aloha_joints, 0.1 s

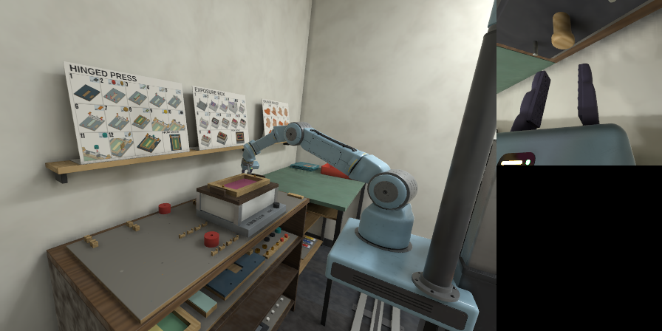R joints 15 65 -3 52 -19 40 11, 804 -240 915, 42 -26 -87, 51 86 -1, 34. Torso joints 543. Base. Camera 70 826 1254, 54 -82 -21, -83 -56 6
[0.258, 1.129, -0.054, 0.912, -0.333, 0.703, 0.185, 0.48, 0.543, 0.000, 0.000, 0.000]

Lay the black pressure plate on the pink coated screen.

[0.260, 1.168, -0.056, 0.882, -0.330, 0.693, 0.190, 0.48, 0.543, 0.000, 0.000, 0.000]
